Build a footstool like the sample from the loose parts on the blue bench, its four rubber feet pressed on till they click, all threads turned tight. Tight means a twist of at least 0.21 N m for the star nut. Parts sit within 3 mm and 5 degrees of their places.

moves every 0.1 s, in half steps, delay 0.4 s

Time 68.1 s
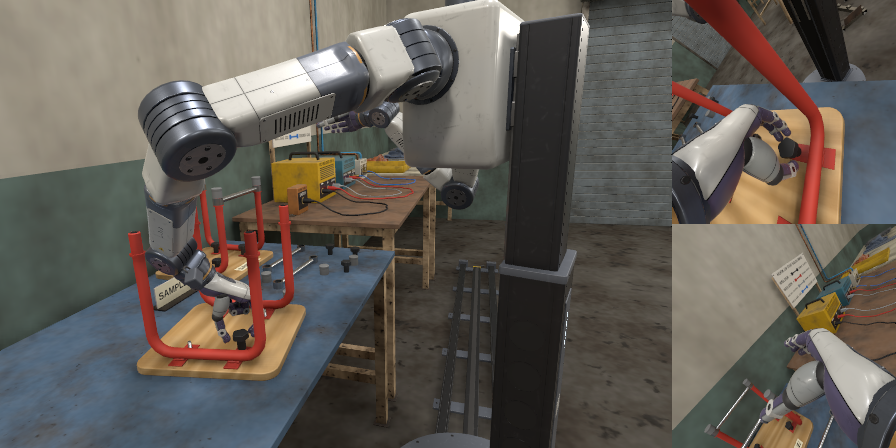C515 R488505586404525510508489599096t515488623i521606624m504606625r487607622l472604602e589557554 L445607442500600500424500435039t515480624i524426626m507426625r490461565l478460559e455503380

L500500500502478500500t500501500i500506500m500505500
L500500500500492500500i500502500m500506500
L500500500500518500500t501497499i500503499m500502499
L500502500500564502500t502489498i499506498m500503498r500500499l500500499e481512529
L500502498500600500500t502483496i499509497m499506497r500500497l500500497
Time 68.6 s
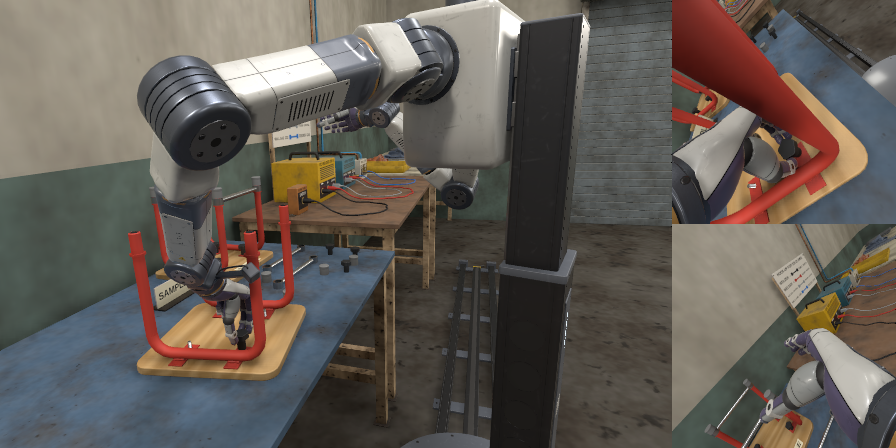C515 R488504586404525511508489599096t515488623i521606624m504606625r487607622l472604602e589557554 L445607442500600500477500403027t514476624i524433626m507433626r490460566l479461560e461499370

L500500500500612500500t501482496i499510497m499507497
L500500500500614500500r500500497e459518577
L500500500498614500500i498511497m500507497r500500497l501499497
L498500500498614500500
L498500500498612500500r499500497e471510578
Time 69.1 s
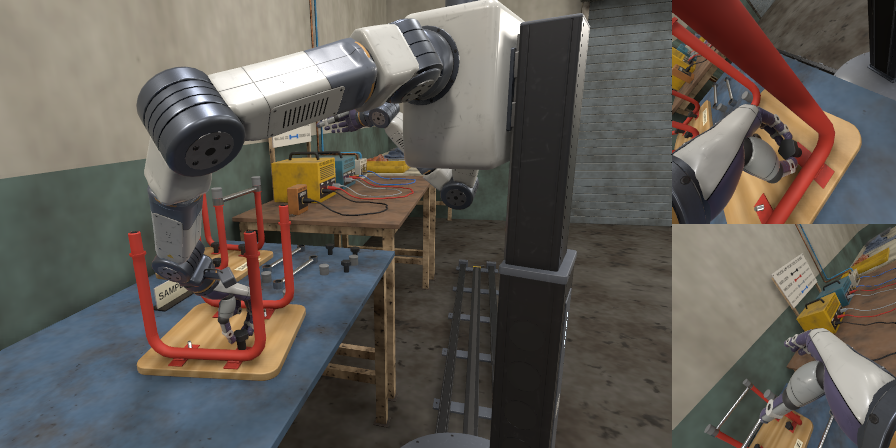C515 R488505586404525511508489599096t515488623i521606624m504606625r487607622l472604602e589557554 L445607442500600500436500423025t515474624i524434626m506435625r491460564l479461558e458501374

L498500500498614500500r499500497l500500498
L498500500498614500500e478496570
L498500500500614500500r500499498l500500498
L498500500500612500500
L498500500500590502500e488490541
